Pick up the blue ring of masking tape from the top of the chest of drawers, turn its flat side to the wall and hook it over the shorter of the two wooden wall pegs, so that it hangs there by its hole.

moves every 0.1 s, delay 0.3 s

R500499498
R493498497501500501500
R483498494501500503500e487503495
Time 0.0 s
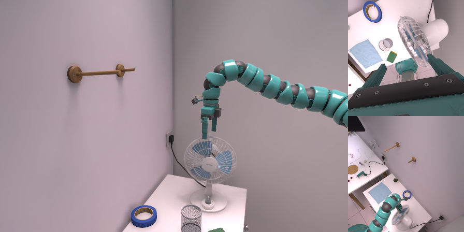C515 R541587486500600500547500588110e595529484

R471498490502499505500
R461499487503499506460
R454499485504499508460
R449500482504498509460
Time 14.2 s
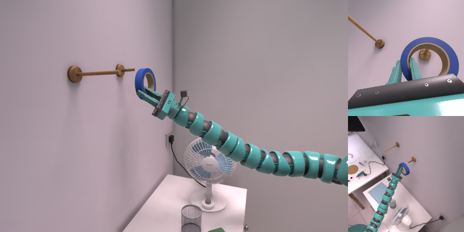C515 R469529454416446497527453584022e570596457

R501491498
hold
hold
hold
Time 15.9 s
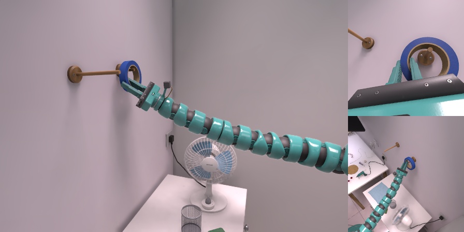C515 R453524460415447497527453584022e560577457

hold
hold
R500500498
hold
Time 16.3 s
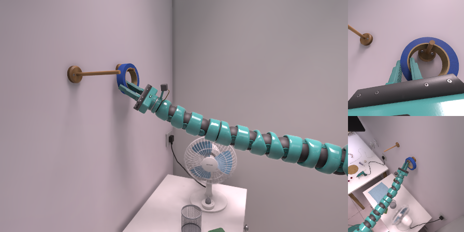C515 R451527460415447497527453584022e559577457

hold
R501500498500500500529
hold
hold
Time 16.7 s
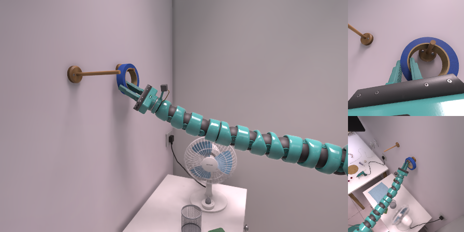C515 R451527460415447497527453584022e559577457

hold
hold
hold
R505500498
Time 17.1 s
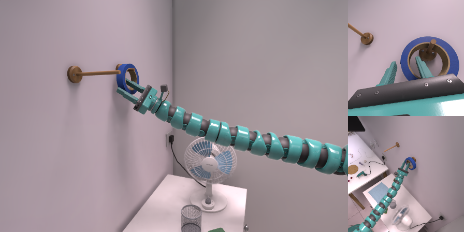C515 R451527460415447497527453584051e559578456

R513502496
R523505494
R532508493
R538504493
R541498492
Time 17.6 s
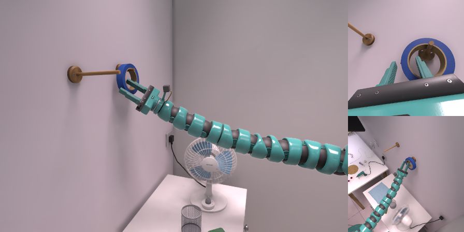C515 R455528460415447497527453584051e560581457

R539492491
R531489493
R520490494
R510493495
